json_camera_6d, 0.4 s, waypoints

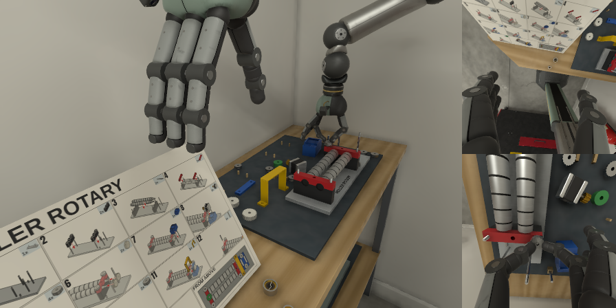R 322 -52 914, 5 90 42, -87 -17 47, 9, tips 0 -14 142, 23 79 145, 0 12 144, -23 84 143. L -8 -50 294, 6 90 43, 55 -39 74, 126, tips 0 76 145, 23 -74 147, 0 -74 147, -23 -74 147. Base. Camera 473, -6 -90 -43
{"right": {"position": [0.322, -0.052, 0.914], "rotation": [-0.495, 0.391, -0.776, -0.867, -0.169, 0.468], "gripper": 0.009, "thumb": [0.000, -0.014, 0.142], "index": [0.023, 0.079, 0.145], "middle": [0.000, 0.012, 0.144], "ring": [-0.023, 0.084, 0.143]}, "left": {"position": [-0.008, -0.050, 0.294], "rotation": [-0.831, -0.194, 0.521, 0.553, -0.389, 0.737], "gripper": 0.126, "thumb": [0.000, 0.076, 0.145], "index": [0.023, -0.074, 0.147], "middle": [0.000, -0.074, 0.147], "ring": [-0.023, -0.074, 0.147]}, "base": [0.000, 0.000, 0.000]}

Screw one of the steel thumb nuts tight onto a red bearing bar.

{"right": {"position": [0.321, -0.052, 0.913], "rotation": [-0.505, 0.388, -0.771, -0.862, -0.174, 0.477], "gripper": 0.034, "thumb": [0.000, -0.028, 0.145], "index": [0.023, 0.101, 0.131], "middle": [0.000, 0.026, 0.147], "ring": [-0.023, 0.099, 0.132]}, "left": {"position": [-0.008, -0.050, 0.294], "rotation": [-0.831, -0.193, 0.521, 0.553, -0.389, 0.737], "gripper": 0.126, "thumb": [0.000, 0.076, 0.145], "index": [0.023, -0.074, 0.147], "middle": [0.000, -0.074, 0.147], "ring": [-0.023, -0.074, 0.147]}, "base": [0.000, 0.000, 0.000]}
